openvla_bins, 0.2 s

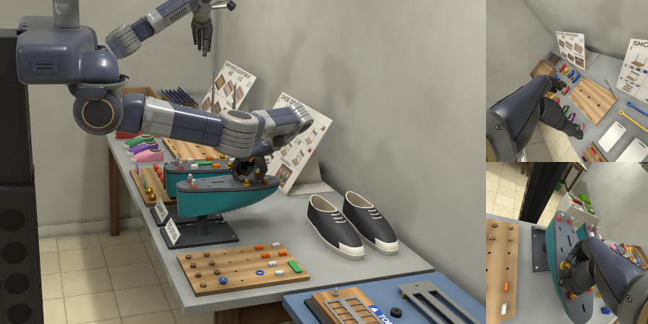R 10 61 1623, -11 93 34, -97 -18 19, 5, tips 17 32 107, 18 61 108, 6 43 74, -10 40 66, -22 39 59. L -133 -399 2076, -6 94 33, -1 33 -94, 96, tips 15 12 123, 21 -106 124, 4 -106 125, -13 -107 122, -28 -104 102. Base. Camera 753, 6 -94 -33

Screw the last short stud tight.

128 128 128 127 140 132 0 129 131 126 129 125 126 128 128 126 128 128 127 129 128 127 128 128 128 128 128 128 255 128 128 128 128 128 128 128 128 128 128 128 128 128 128 128 128 128 128
